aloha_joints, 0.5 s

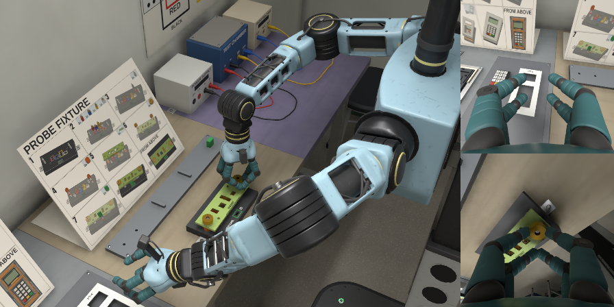R joints 81 0 -100 76 90 -74 -150, 413 98 64, -10 10 -99, -70 -71 0, 19, tips 19 -17 130, 19 18 131, -19 5 126, -19 -5 126. L joints -10 115 -41 119 151 30 53, 459 492 111, 80 15 -58, 18 -98 0, 32, tips 19 24 131, 19 -24 131, -19 -24 131, -19 24 131. Torso joints 710. Base. Camera -65 999 1080, 36 -65 -67, -87 -49 0
[-0.179, 2.000, -0.708, 2.078, 2.627, 0.521, 0.931, 0.29, 0.019, 0.024, 0.131, 0.019, -0.024, 0.131, -0.019, -0.024, 0.131, -0.019, 0.024, 0.131, 1.406, 0.003, -1.741, 1.323, 1.572, -1.294, -2.620, 0.17, 0.019, -0.017, 0.130, 0.019, 0.018, 0.131, -0.019, 0.005, 0.126, -0.019, -0.005, 0.126, 0.710, 0.000, 0.000, 0.000]

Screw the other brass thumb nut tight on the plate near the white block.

[-0.176, 2.002, -0.712, 2.080, 2.624, 0.523, 0.934, 0.29, 0.019, 0.025, 0.131, 0.019, -0.025, 0.131, -0.019, -0.023, 0.131, -0.019, 0.024, 0.131, 1.434, 0.027, -1.777, 1.415, 1.414, -1.209, -1.265, 0.04, 0.019, 0.010, 0.117, 0.019, -0.021, 0.107, -0.019, -0.020, 0.109, -0.019, 0.020, 0.109, 0.710, 0.000, 0.000, 0.000]
